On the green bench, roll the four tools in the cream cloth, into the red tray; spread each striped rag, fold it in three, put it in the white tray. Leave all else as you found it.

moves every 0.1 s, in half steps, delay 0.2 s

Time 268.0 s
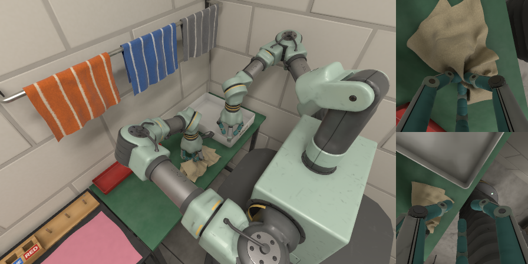C545 R531669412500600500578500438039t500472646i523514647m476514646e585589452 L490690396500600500580500441005t500513644i509496644m492496643e459602339

Lt500514503i511493502m489493502
L505500493t500509501m493496501
L504498495t500506500i506497500m494497500
L505498493t500504499i505497500m495497500
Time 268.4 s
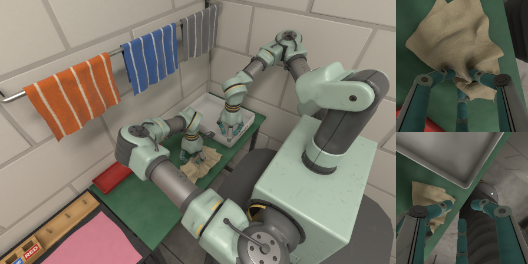C545 R531669412500600500578500438039t500472646i523514647m476514646e585589452 L491690395500600500580500440036t500527647i522487647m478487646e459602339

L504496495t500504500i505497500m495497500
L504496495t500505500i506497500m494497500
L504496495t500505500i505497500m495497500
L505498493t500506500i506497500m494497500
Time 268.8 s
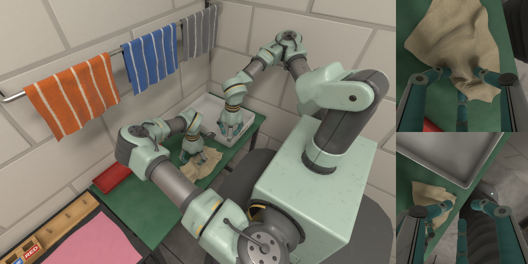C545 R531669412500600500578500438039t500472646i523514647m476514646e585589452 L492690395500600500580500441049t500533647i528484647m472484647e459602339

L505498493
Lt500506500i506497500m495497500
L504498495m496497500
L504496495t500506500i506497500m495497500
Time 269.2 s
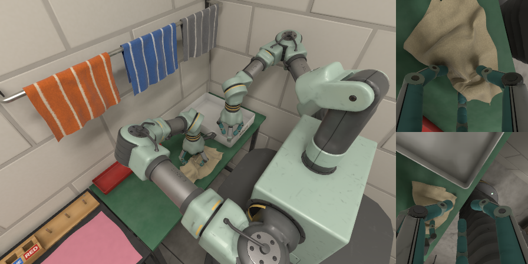C545 R531669412500600500578500438039t500472646i523514647m476514646e585589452 L492690394500600500580500440061t500539647i533481647m466481647e459602339

L504496495t500505500i504497500m495497500
L504496495t500506500i506497500m494497500
L505498493t500505500i504497500
Lt500506500i506497500m495497500
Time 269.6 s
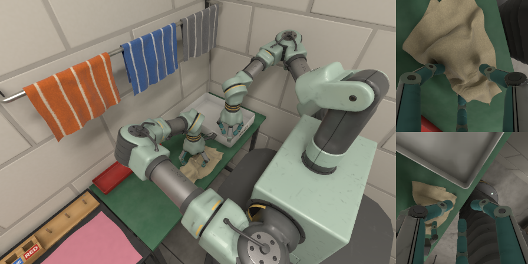C545 R531669412500600500578500438039t500472646i523514647m476514646e585589452 L493690394500600500580500441076t500546647i539477647m460477647e459602339

L505498493m496497500
Lt500506500i506497500m494496500
L505498493
Lt500506500i506496500m494497500
